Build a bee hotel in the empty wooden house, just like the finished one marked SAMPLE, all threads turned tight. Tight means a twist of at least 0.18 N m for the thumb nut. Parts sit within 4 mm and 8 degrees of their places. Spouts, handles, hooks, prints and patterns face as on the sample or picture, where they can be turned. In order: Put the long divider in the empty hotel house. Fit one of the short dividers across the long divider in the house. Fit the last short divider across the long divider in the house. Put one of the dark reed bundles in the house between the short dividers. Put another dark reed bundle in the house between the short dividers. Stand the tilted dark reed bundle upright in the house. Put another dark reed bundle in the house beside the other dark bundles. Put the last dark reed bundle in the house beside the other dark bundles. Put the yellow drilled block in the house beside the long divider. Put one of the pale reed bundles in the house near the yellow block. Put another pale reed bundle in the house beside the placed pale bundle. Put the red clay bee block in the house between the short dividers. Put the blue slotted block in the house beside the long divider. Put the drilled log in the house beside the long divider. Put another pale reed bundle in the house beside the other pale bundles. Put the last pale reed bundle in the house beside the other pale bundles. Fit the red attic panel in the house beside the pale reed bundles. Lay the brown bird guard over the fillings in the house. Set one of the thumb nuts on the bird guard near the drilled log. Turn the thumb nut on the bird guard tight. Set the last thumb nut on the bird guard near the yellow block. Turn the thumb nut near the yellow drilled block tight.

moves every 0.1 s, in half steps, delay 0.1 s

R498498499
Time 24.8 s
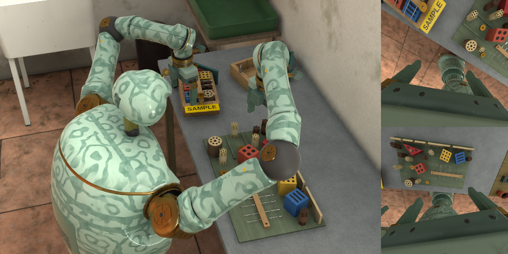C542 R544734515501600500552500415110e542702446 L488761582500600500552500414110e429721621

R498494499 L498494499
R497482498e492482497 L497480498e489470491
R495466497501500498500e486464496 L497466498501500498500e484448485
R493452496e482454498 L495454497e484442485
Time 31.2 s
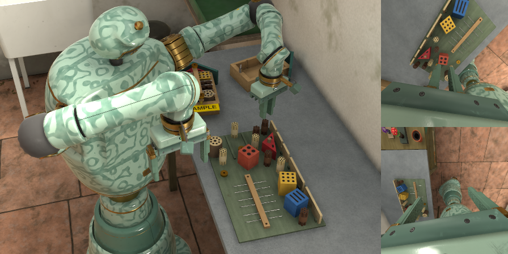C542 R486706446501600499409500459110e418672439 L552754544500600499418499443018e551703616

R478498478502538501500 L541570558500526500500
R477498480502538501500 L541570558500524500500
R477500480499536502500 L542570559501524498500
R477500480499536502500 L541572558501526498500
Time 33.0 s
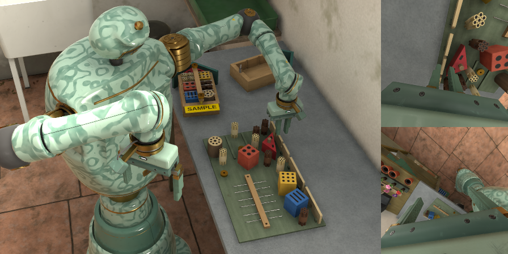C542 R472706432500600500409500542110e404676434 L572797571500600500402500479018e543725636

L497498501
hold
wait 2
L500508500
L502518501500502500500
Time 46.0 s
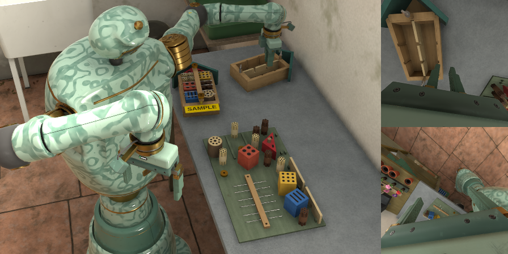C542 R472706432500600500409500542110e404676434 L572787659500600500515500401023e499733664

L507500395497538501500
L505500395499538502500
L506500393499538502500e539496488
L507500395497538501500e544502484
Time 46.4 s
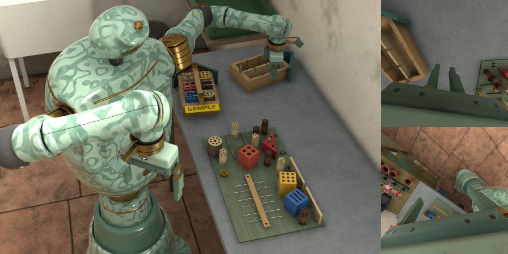C542 R472706432500600500409500542110e404676434 L573787636500600500486501401023e504733663

L508498397498538499500
L506498396500538500500
L506500396500538500500
L506500396497538501500
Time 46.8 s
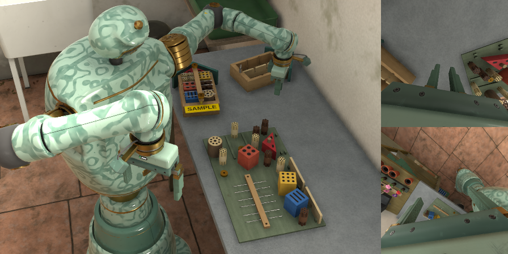C542 R472706432500600500409500542110e404675434 L575787613500600501458501409023e516731658

L506500396497538501500
L506498396498538499500
L506498396500538500500
L506498396500536500500
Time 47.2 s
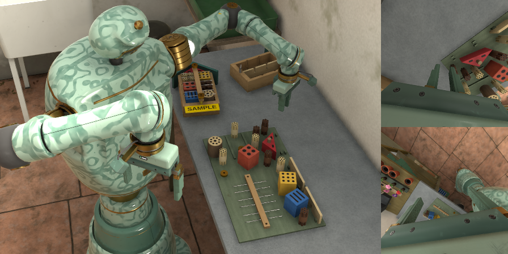C542 R472706432500600500409500542110e404675434 L576787590500600500434500425023e530726649

L507498399498536499500
L507498399498538499500
L507498399500538500500e557478418
L507500399498538499500e550478418
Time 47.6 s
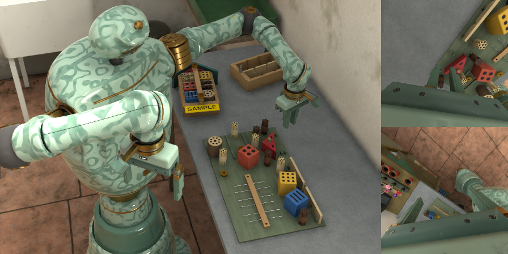C542 R472706432500600500409500542110e404675434 L577787567500600501415500447023e545722634

L506502403498538499500
L506506418500536500500
L505512431498534499500
L503526445498522499500
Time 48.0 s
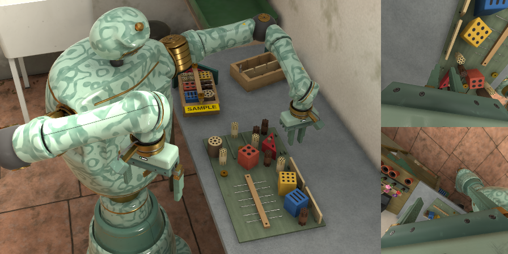C542 R472706432500600500409500542110e404676434 L579788547500600501404500473023e554718615

L503536456
L502536475
L501530491498500499500
L500516500
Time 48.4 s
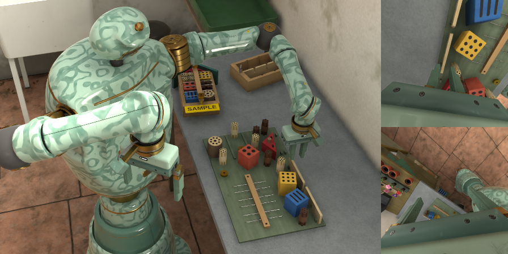C542 R472706432500600500409500542110e404676434 L579795539500600501402500480023e557721605

hold
hold
hold
hold
hold
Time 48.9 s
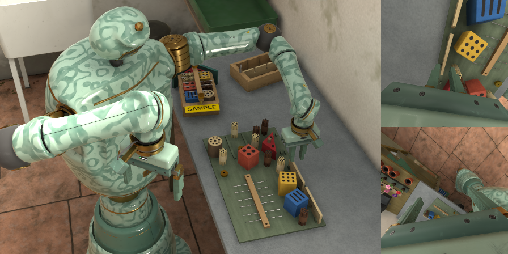C542 R472706432500600500409500542110e404676434 L579797539501600500402501480023e557722605

L500508500
L500520500
L500530500
L500536500499500502500
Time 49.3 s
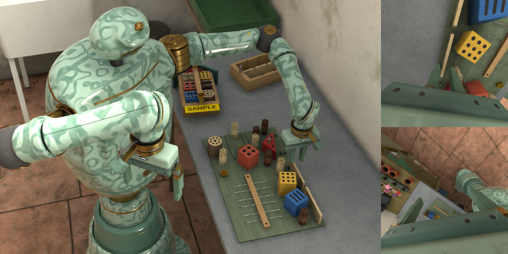C542 R472706432500600500409500542110e404676434 L579800538501600500402501480023e557723605

L499538502
L499534502
L499528502
L500520500
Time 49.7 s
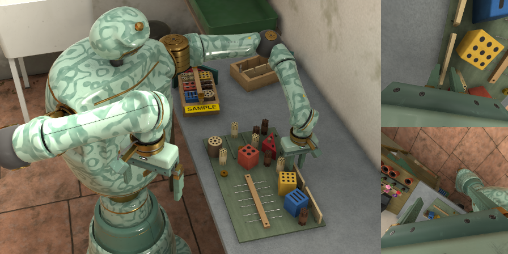C542 R472706432500600500409500542110e404676434 L579808539500600500402500480023e558727603

L498510499
hold
L499500502
L499500502500500500477
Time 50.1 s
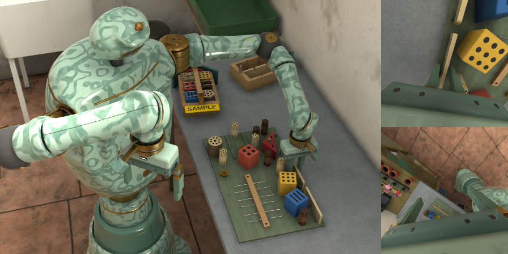C542 R472706432500600500409500542110e404676434 L579810538500600500402500480023e558728603

hold
L500498500
hold
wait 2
L500492500
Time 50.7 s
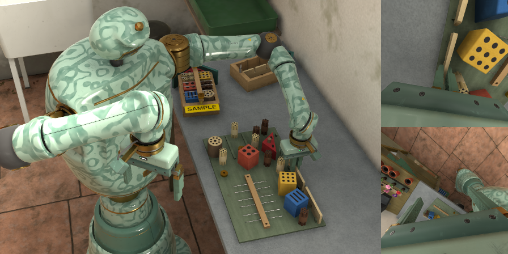C542 R472706432500600500409500542110e404676434 L579810539500600500402500480006e558728603

L500484500
L500478500
L499478502
L499486502
